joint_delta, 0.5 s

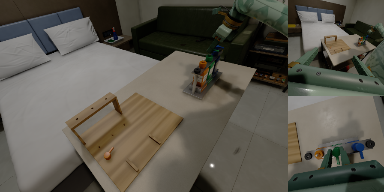R joints -46 20 88 101 91 -102 -163, -19 -705 213, 27 -31 -91, -76 -65 0, 24. L joints 38 51 -25 125 -93 69 -54, 395 108 425, 14 -93 -35, -99 -13 -6, 110. Torso joints 434. Base. Camera 350 -117 509, -1 -74 -67, -99 12 -12

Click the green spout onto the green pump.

R511497492491485510487490 L502499499500498500502500 B500500500
